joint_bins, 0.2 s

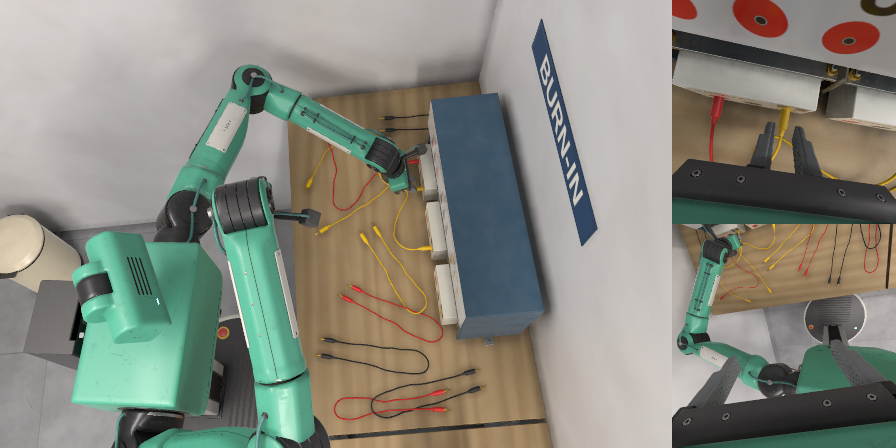R joints 128 -1 -59 83 -53 103 -83, 315 147 650, -3 26 -97, 11 -96 -26, 110. L joints 58 77 -76 100 64 -54 39, 590 520 67, 42 5 -91, 14 -99 1, 22. Torso joints 707. Base. Camera 529 -247 1611, -9 38 -92, 100 5 -8

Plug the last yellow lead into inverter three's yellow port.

128 128 128 128 128 128 128 255 130 133 133 144 129 109 168 46 128 128 128 128
